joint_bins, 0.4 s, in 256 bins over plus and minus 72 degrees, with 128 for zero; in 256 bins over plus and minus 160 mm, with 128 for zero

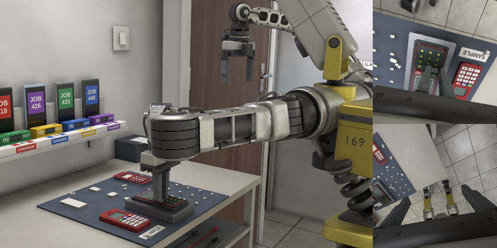R joints 134 17 -102 82 -49 98 -117, 401 -44 332, 0 0 -100, 0 -100 0, 110. L joints 78 90 -82 129 87 -87 -127, 308 354 62, 0 0 -100, -24 97 0, 17. Torso joints 286. Base. Camera -486 1020 466, 71 -67 -20, -68 -73 2

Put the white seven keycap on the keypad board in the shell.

128 128 128 129 128 127 128 255 135 109 127 109 130 122 155 40 130 128 128 128
